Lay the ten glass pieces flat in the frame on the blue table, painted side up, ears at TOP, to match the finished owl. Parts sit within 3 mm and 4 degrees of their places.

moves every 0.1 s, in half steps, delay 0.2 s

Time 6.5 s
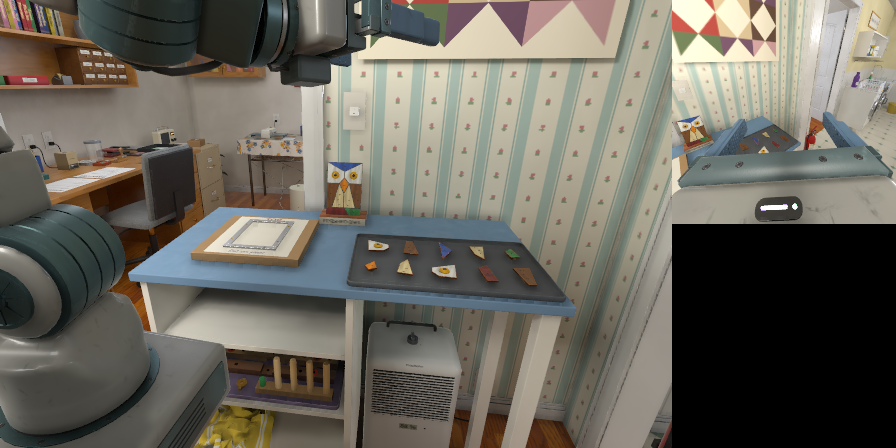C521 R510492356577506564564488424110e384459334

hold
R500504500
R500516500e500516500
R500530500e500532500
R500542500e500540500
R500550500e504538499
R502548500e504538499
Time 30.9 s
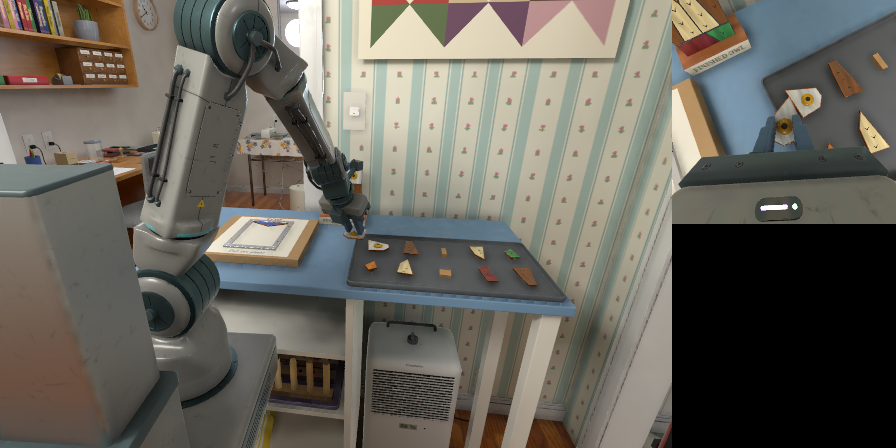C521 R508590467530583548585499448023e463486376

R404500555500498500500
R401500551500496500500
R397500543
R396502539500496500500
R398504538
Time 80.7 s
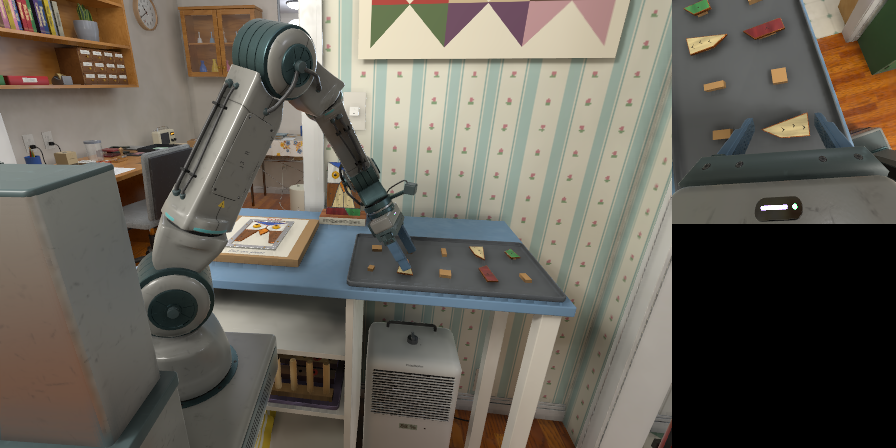C521 R542598440551584484469501405086e475493392

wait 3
R500510500
R500518500
R500518500
R500510500
R500504500
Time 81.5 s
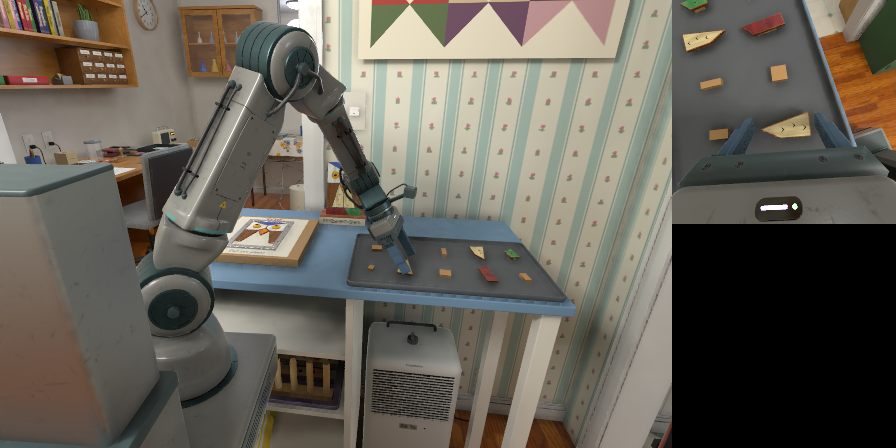C521 R542601440551584484469500405086e477494393

hold
hold
R498500500500500500485
hold
hold
R502500500500500500493
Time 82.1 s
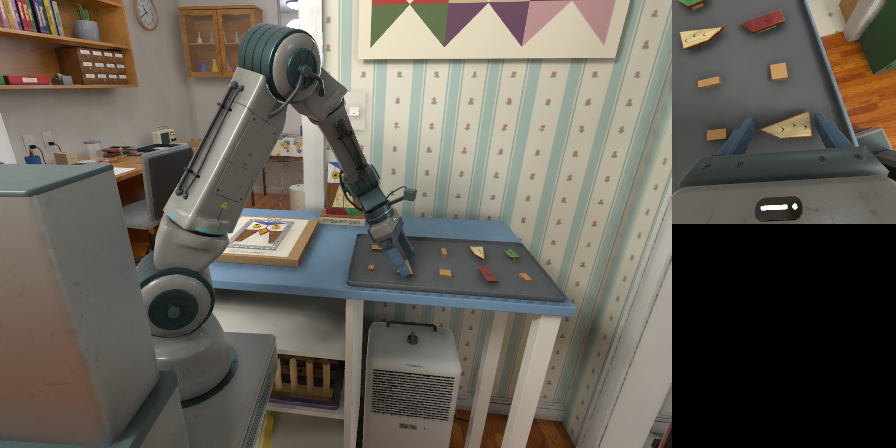C521 R542601440551584484469500405084e477494394

hold
R500500500
R498500500500500500504
hold
hold
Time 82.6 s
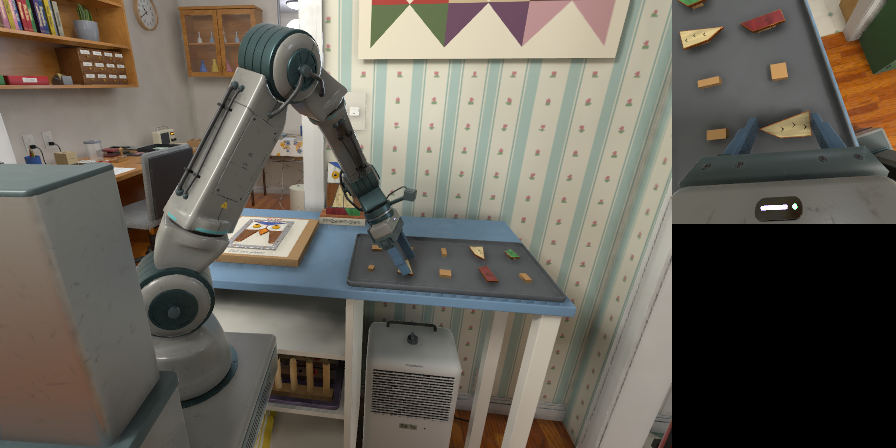C521 R542601440551584484469501405076e477494394

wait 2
R500486500
R495470503
R473456511500498500500
R451454520500496500500
R426462531500494500500
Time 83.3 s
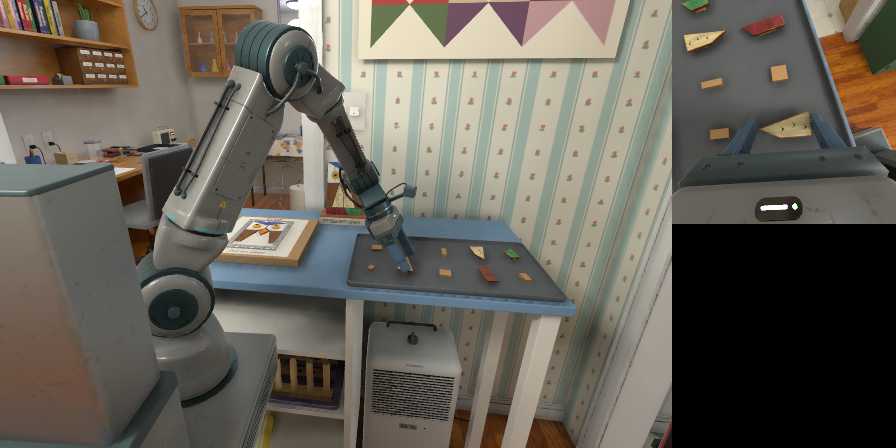C521 R541598441551584484469501405076e475493393

R408476538500494500500
R399488542500496500500
R397494541500496500500
R397498541500496502500e477496511
R397500541500494502500e483498513
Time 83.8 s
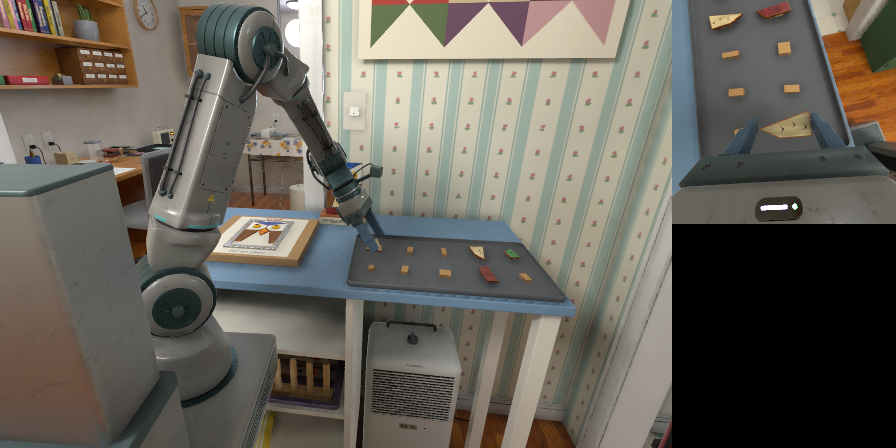C521 R521590449552584487474501404076e463488392

R397502541500494500500e484500519
R397500541500496500500
R397500541500496500500
R399500542500494502500
R397502541500494502500
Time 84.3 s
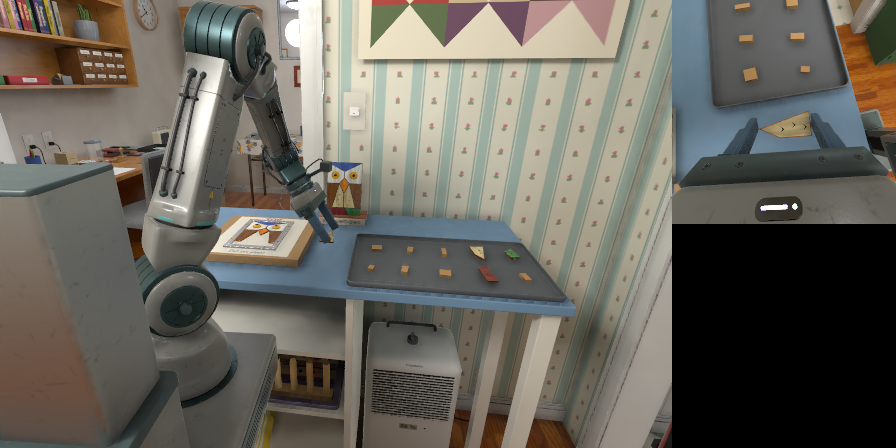C521 R492590460553584489478501402076e457488397

R397502541500494500500
R397506541e495520550
R401510540500496500500
R419516534500496502500
R437522526500496502500
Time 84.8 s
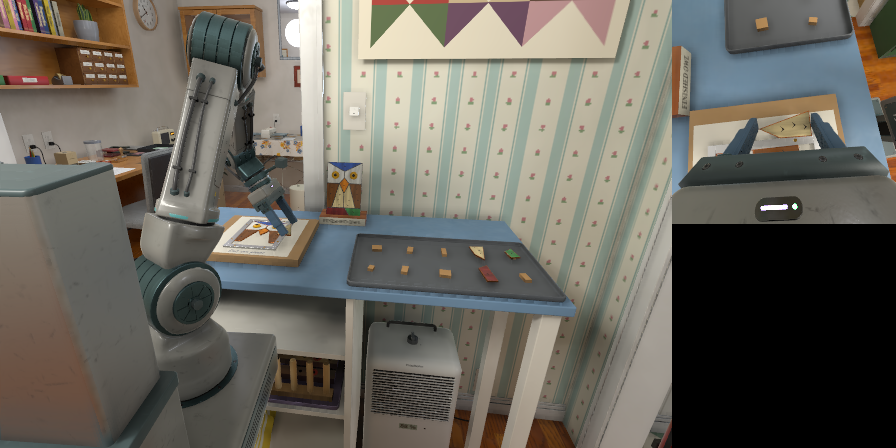C521 R462591472553584492483501401076e453492411

R464524515500496500500
R487520505
R498512500
hold
hold
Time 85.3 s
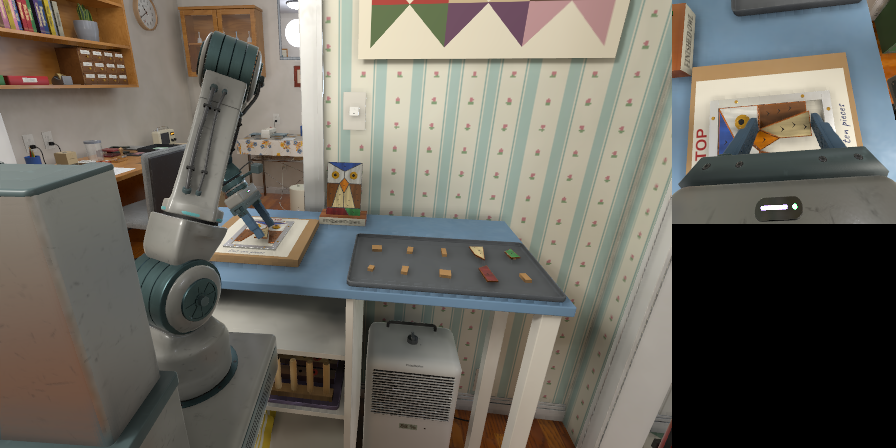C521 R450596477553584493486501401076e452496418

hold
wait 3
R500504500506500499500
R500508500511500498500
R500506500
R500506502
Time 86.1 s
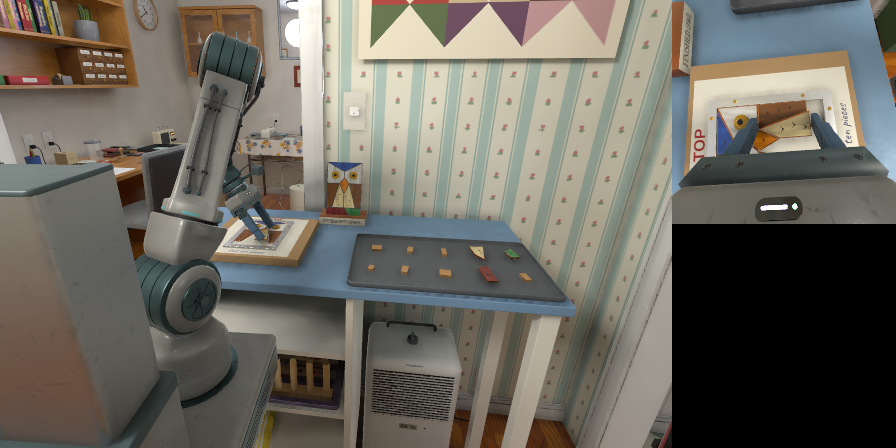C521 R450597477553584494486502401076e452495418

R502504502
R502502502
R502500502
hold
hold
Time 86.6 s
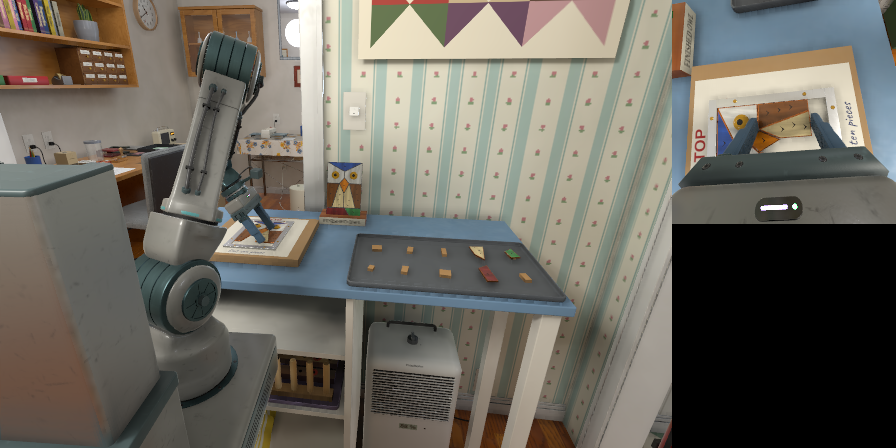C521 R450598477554584497486505401076e452496418

hold
R500500500500500500510
R500500500500500500504
hold
hold
hold
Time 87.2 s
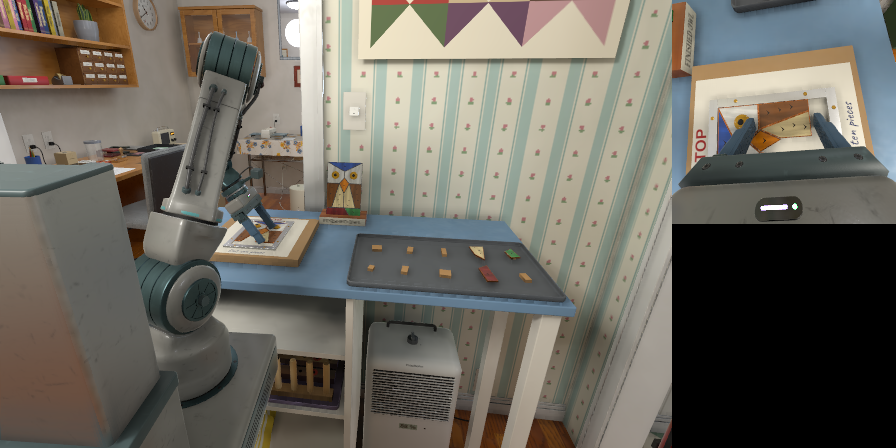C521 R450598478554584497486505401080e452496418

hold
R502486500
R508472500
R532466495
R561470493500498500507
R586478488498498498500e520486461
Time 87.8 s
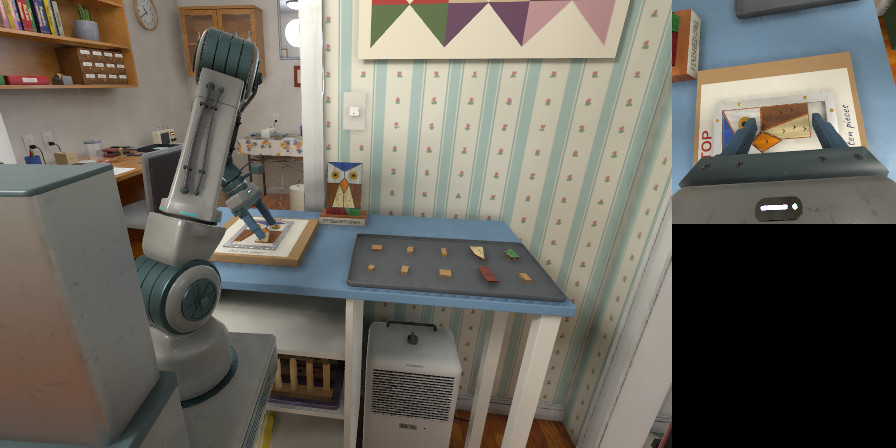C521 R452594477554584497486505401080e451494416

R601486487498498498500
R607494486498498498500
R608496484
R605498486498498498500
R605500486
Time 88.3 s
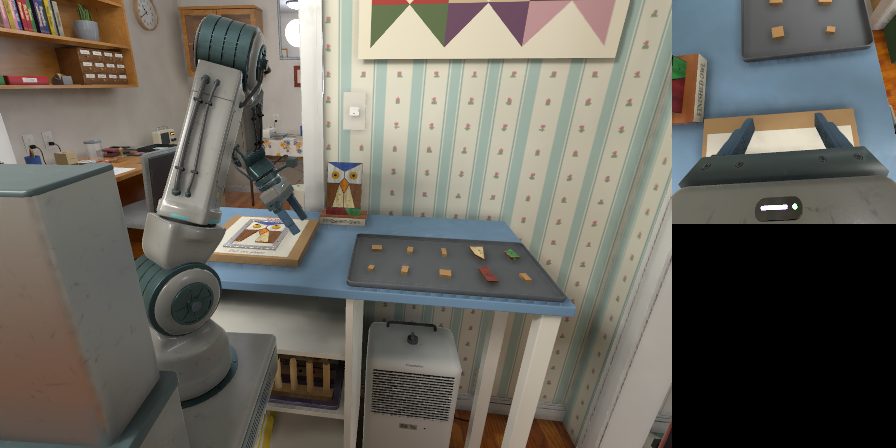C521 R477590474555583497488504401087e456491406

R607500486500498498500e532502482
R608500484500496498500
R608500484498496498500
R605500486
R605500486498498498500
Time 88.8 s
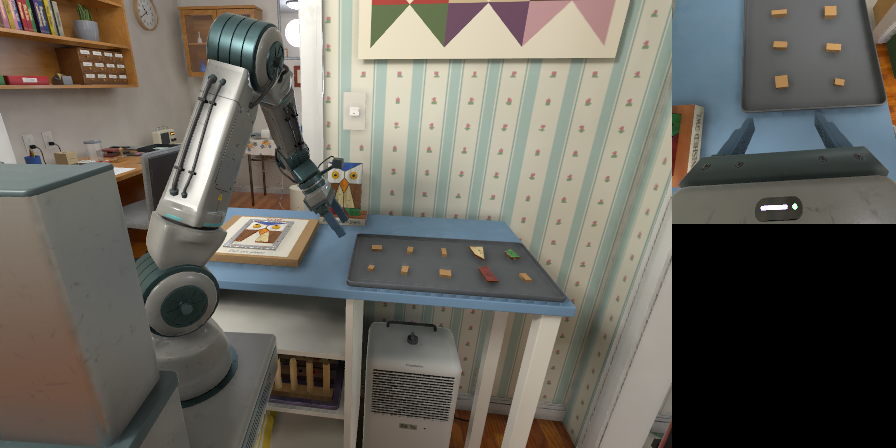C521 R509590470557582497490503401087e465491401

R607500486499498496500
R607498486e544518493
R605500486500498498500
R608500484500496498500
R607500486
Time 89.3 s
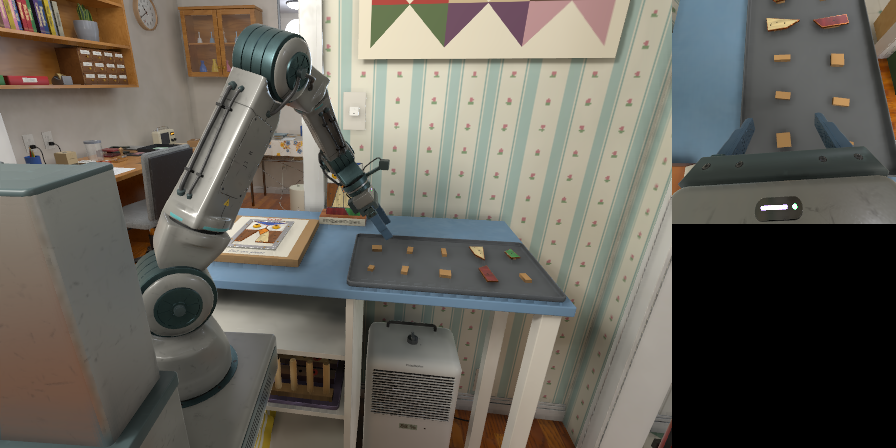C521 R538590466558581497492502400087e476496399

R605500486498498498500
R605500486499498496500
R605500486
R608504484498498498500e557540494
R607508486498496498500e559546494
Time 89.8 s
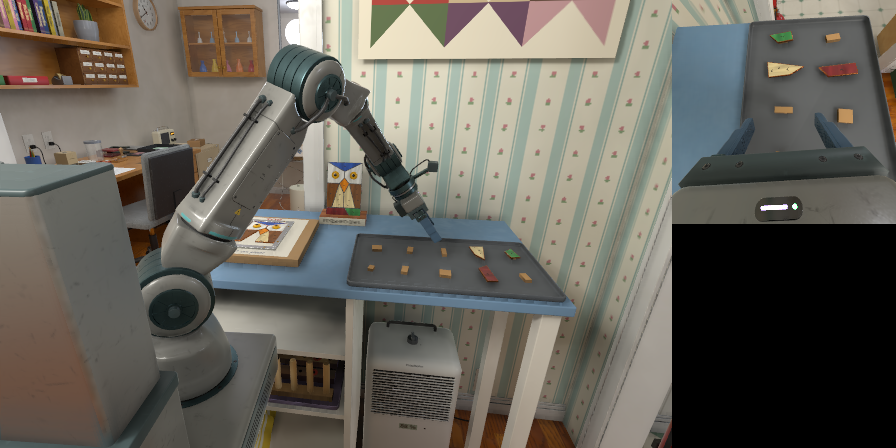C521 R564590463560580498494502400087e486501398

R601514487e553550499
R582522489501498496500e544546503
R559528492
R531526496
R510520500
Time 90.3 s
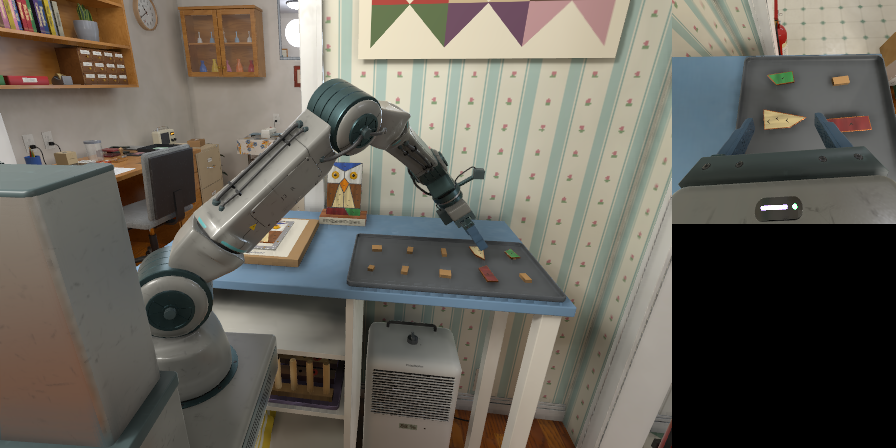C521 R591595459561579498496501400087e502516398

R502512502
hold
hold
R498498500
hold
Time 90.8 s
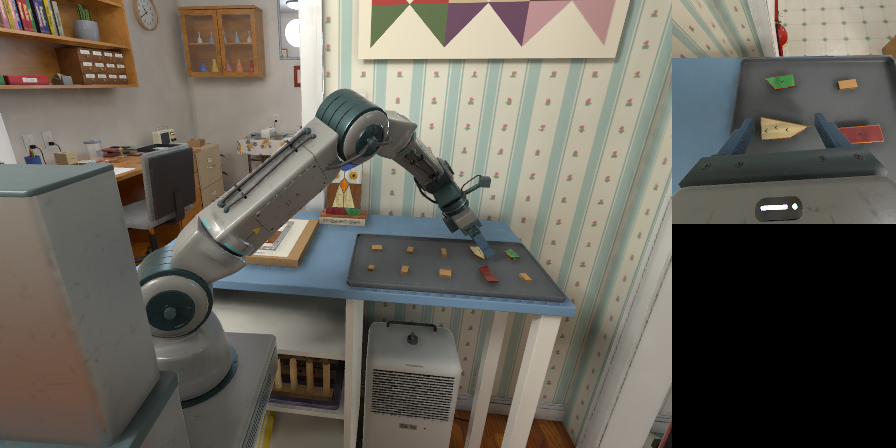C521 R593598459561579499496501400087e504518399

hold
hold
R500508500
R500516500
R500516500
R498510500
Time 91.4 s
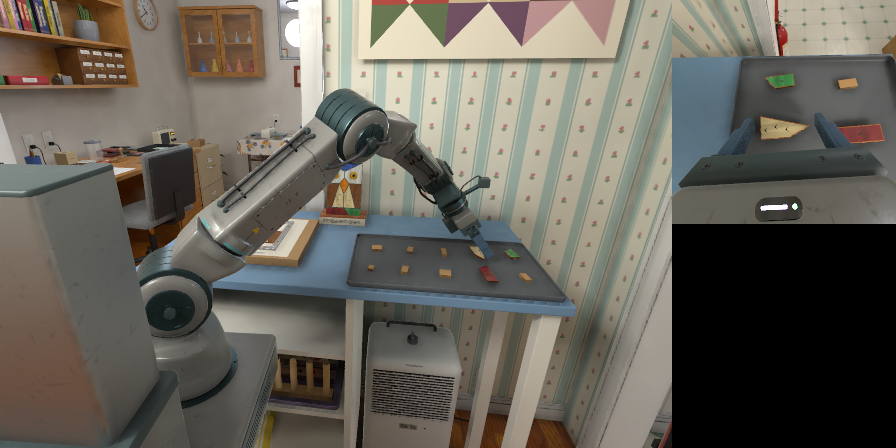C521 R593599459561579499496501400087e504518399

hold
R500502500
hold
R500500500498500500484
hold
hold
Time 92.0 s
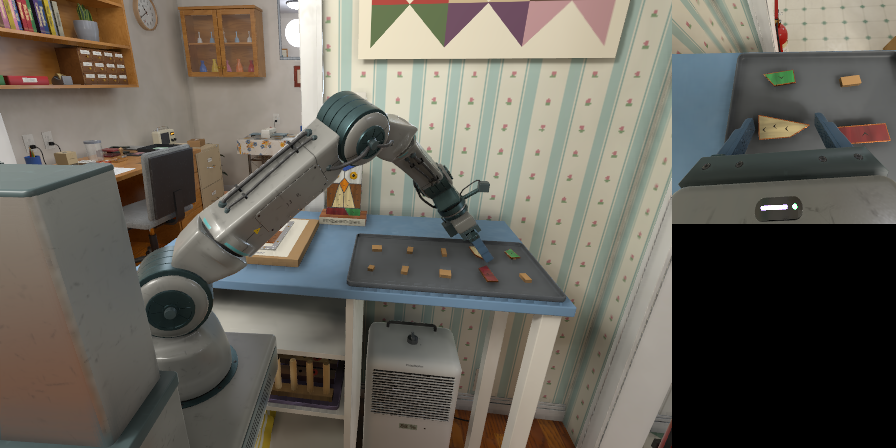C521 R593601459561579499496501400087e504518399

hold
hold
R500500500500500500493
R500500500500500500504
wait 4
R498486502500496500500
R493472503500490500500
R474460505500476500500
R451458508502464500500
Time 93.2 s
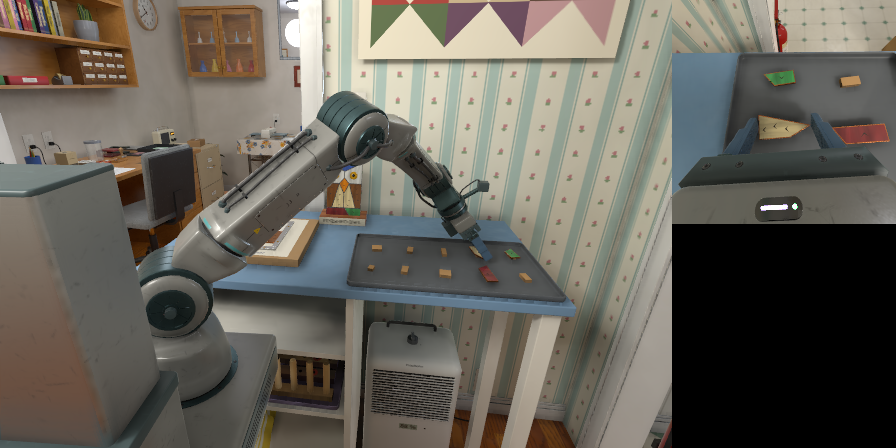C521 R593600459562579499497500400076e504518399

R426464511502452500500
R409476515500446502500
R400486518500444502500
R396492517500442502500
R394498516500442502500
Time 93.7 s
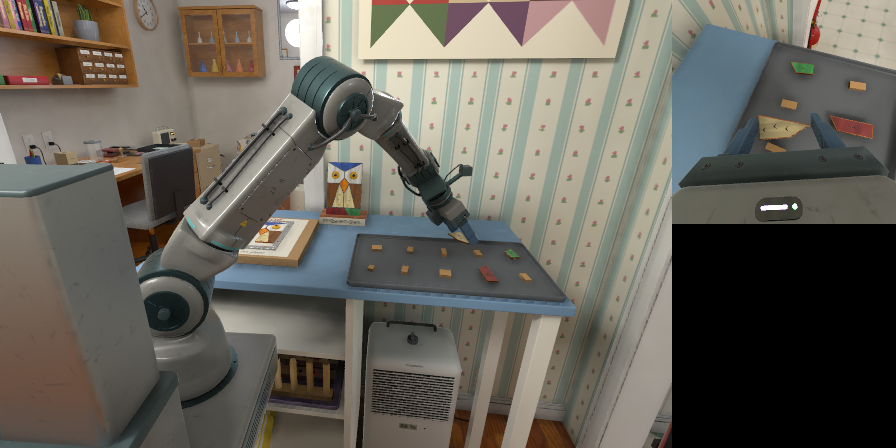C521 R575590462557579523537500407076e493503385

R396500517502442502500e491486437
R396500519502442502500e507500430
R396500517502442502500e520514425
R394502516500442502500e532528425
R394500516500442500500e542542425
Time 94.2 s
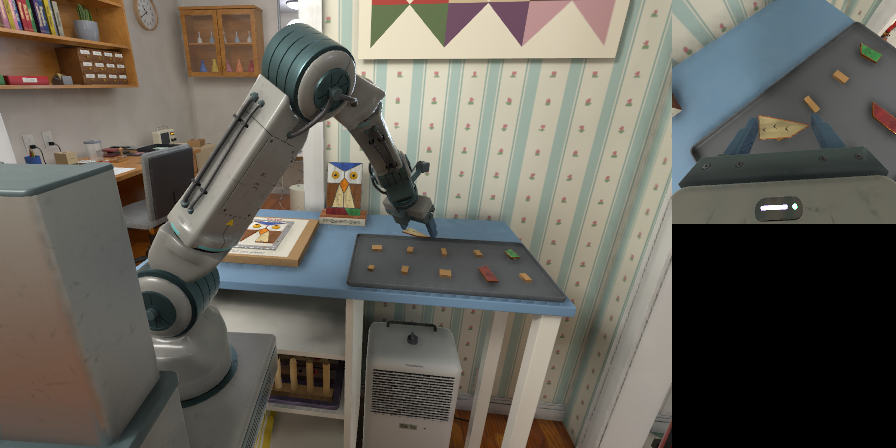C521 R549590466540579547576500435076e489499372

R396500517502442500500e551554431
R397498515502442502500e558562441
R395498514502442502500e561570456
R393498514500442502500e561574472
R393500514500442500500
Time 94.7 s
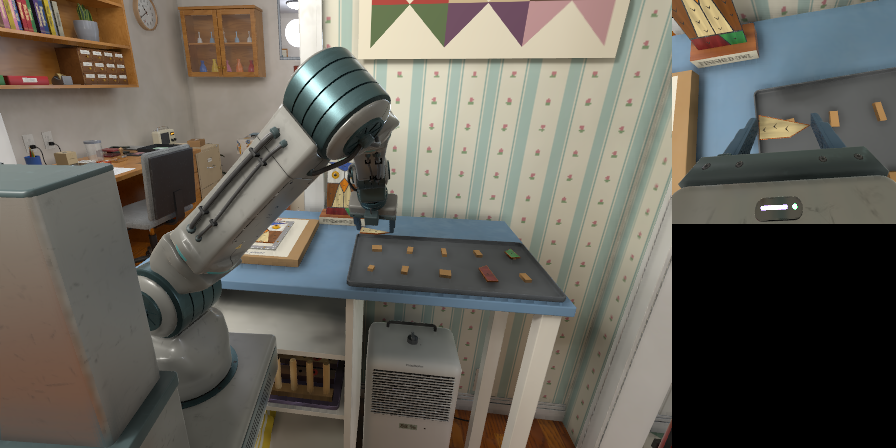C521 R521590470511579560599499483076e499509355

R395500514500442500500
R395500514502442502500
R395500512500444502500
R395500512500444502500
R393500512500442500500
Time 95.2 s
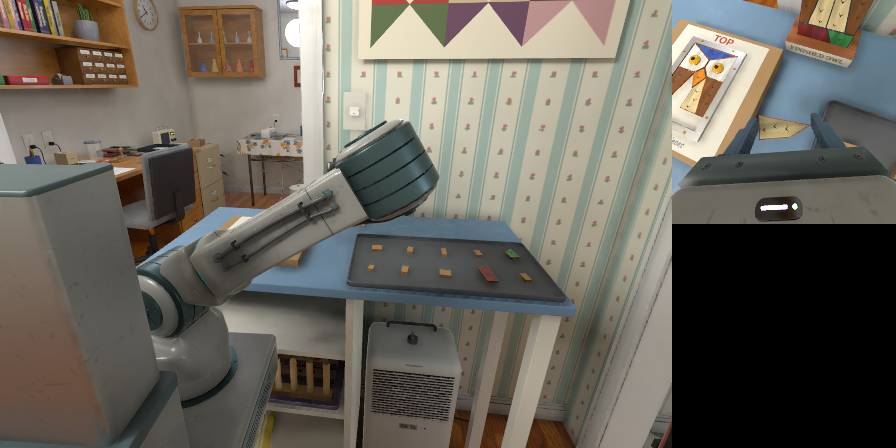C521 R492590473479579557593499536076e514527353

R396502510500442500500
R396500510500444500500
R397502511500444502500
R400504509500444502500
R410508509500450500500
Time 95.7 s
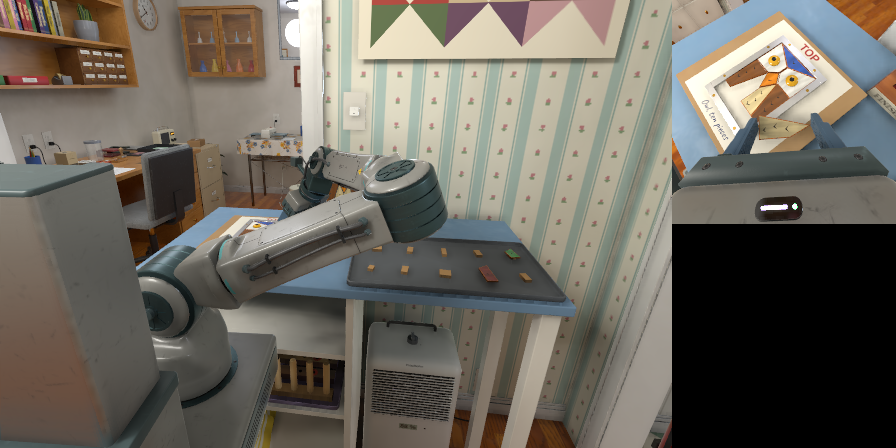C521 R461590476451579536558499582076e523542376

R423512506500458500500
R442516504500468500500
R458518503502474500500
R477518501502484500500
R492516500500492500500
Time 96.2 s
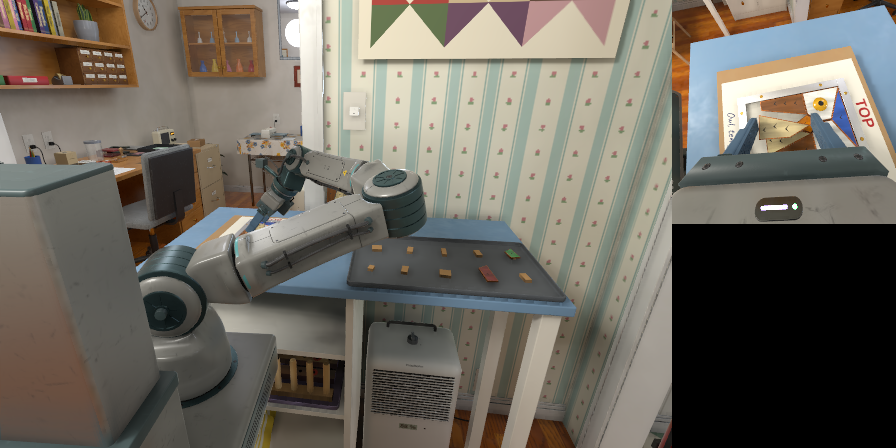C521 R442592478441579515523499597076e522549394

hold
hold
R500500500
hold
hold
hold
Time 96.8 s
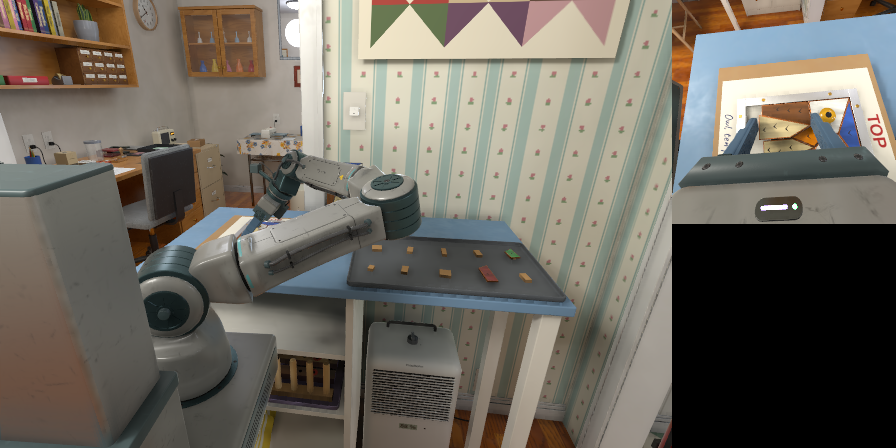C521 R439595478440579510515499599076e522551399

hold
R500504500504500501500
R500508500506500499500
R500508500
R500508500
R500506502
R499502506
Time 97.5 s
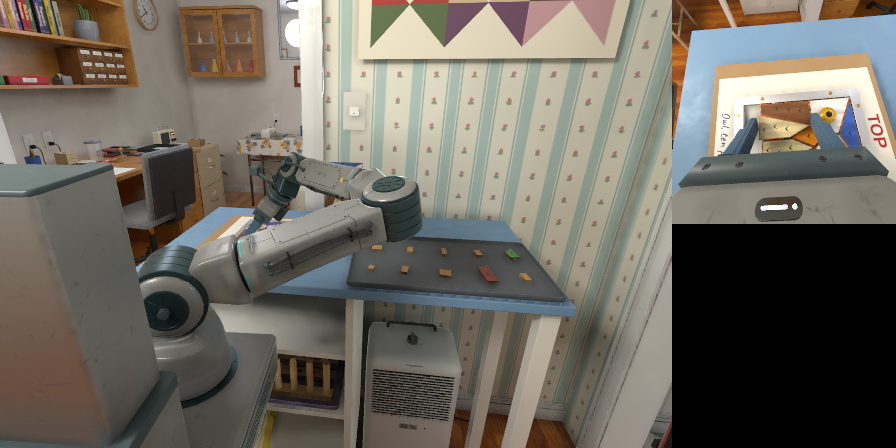C521 R439597478440579512515496599076e522552398

hold
hold
hold
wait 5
R500500500500500500510
R500500500500500500504
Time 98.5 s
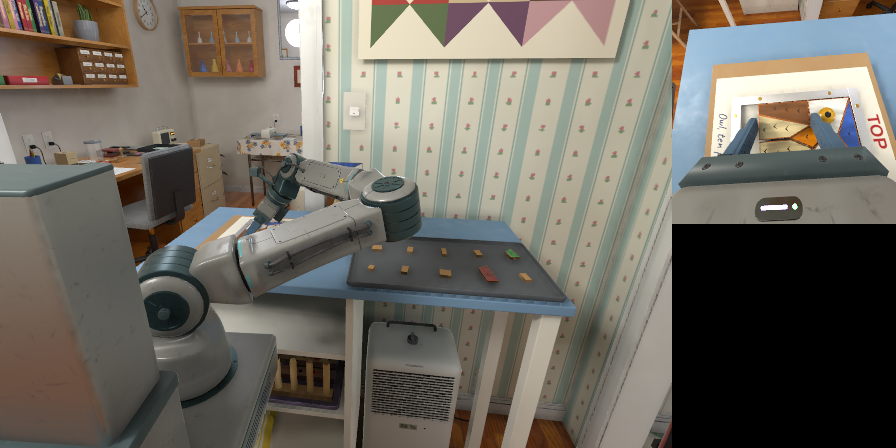C521 R438598479440579512515496599076e522552399

hold
hold
hold
hold
R502486500500502500500
R506474499500504500500
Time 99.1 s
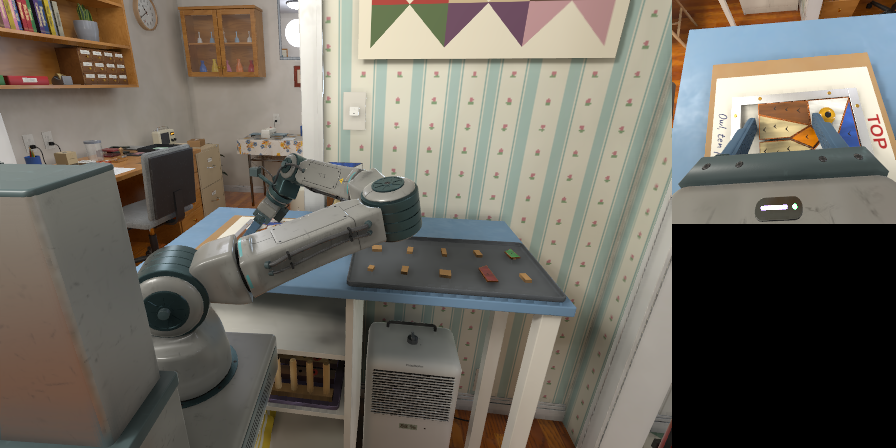C521 R438598479440579512515496599080e522552399

R531468490500510500500
R557470481500518500460
R581476474500524500460
R594486471498526500460
R598494470498528500485
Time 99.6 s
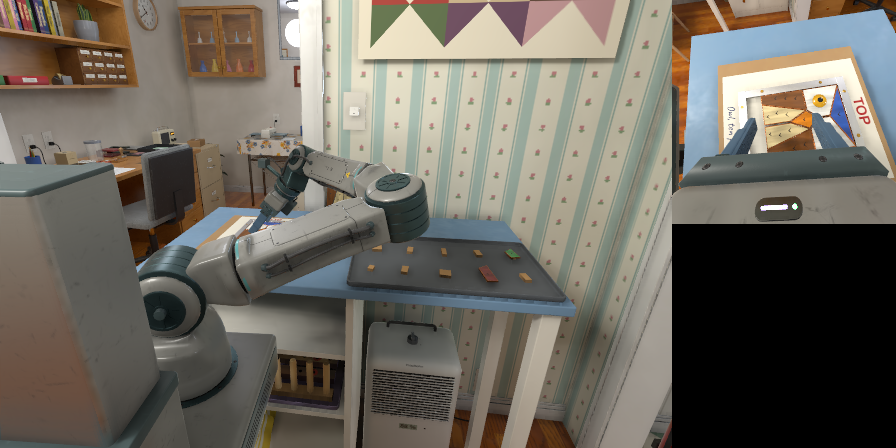C521 R450590476442579520527496596049e524549386

R600498470500528500500
R601500468500528500500
R601500468498528500500
R601500468498528500500
R600502470498528500500
